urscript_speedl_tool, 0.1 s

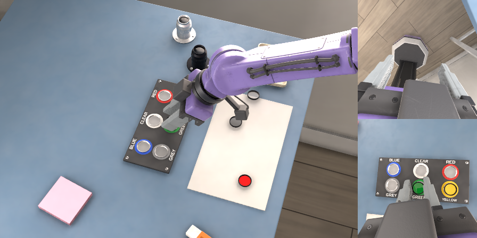R -27 1037 682, -56 83 5, 9 0 100, 26. L 360 905 367, 0 100 0, -36 0 93, 94. Camera 1077, -1 84 55, 100 1 0

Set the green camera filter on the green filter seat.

speedl(in_tool([0.000, 0.000, 0.000, 0.00, 0.00, 0.00]), a=5) # right
rq_move(195) # right
speedl(in_tool([0.000, 0.000, 0.000, 0.00, 0.00, 0.00]), a=5) # left
rq_move(0) # left
